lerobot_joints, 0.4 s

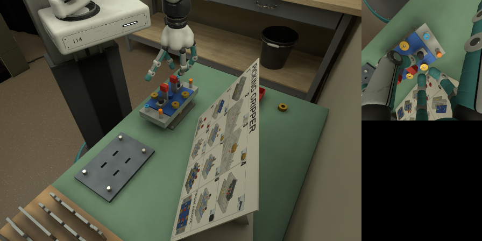R joints -32 12 136 0 32 12, 364 193 155, 0 0 -100, 94 34 0, 29, tips 0 -22 146, 112 -36 130, 13 18 146, -13 18 146, -111 -36 131. Torso joints 775. Base. Camera 938 -186 636, -57 38 -73, 57 82 -2
{"j1.pos": -32.3, "j2.pos": 12.1, "j3.pos": 135.9, "j4.pos": -0.1, "j5.pos": 32.3, "j6.pos": 12.2, "grip.pos": 18, "thumb_x.pos": 0.0, "thumb_y.pos": -22.4, "thumb_z.pos": 146.4, "index_x.pos": 111.8, "index_y.pos": -36.1, "index_z.pos": 130.2, "middle_x.pos": 12.9, "middle_y.pos": 18.1, "middle_z.pos": 146.2, "ring_x.pos": -13.0, "ring_y.pos": 18.1, "ring_z.pos": 146.4, "little_x.pos": -110.6, "little_y.pos": -35.9, "little_z.pos": 131.3, "t1.pos": 774.7, "forward.pos": 0.0, "left.pos": 0.0, "turn_left.pos": 0.0}

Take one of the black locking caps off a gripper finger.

{"j1.pos": -32.3, "j2.pos": 12.7, "j3.pos": 136.0, "j4.pos": 0.0, "j5.pos": 31.4, "j6.pos": 12.0, "grip.pos": 18, "thumb_x.pos": 0.0, "thumb_y.pos": -23.0, "thumb_z.pos": 146.1, "index_x.pos": 112.0, "index_y.pos": -36.2, "index_z.pos": 130.2, "middle_x.pos": 13.2, "middle_y.pos": 18.6, "middle_z.pos": 146.5, "ring_x.pos": -13.1, "ring_y.pos": 18.4, "ring_z.pos": 146.5, "little_x.pos": -113.9, "little_y.pos": -36.9, "little_z.pos": 127.9, "t1.pos": 774.6, "forward.pos": 0.0, "left.pos": 0.0, "turn_left.pos": 0.0}
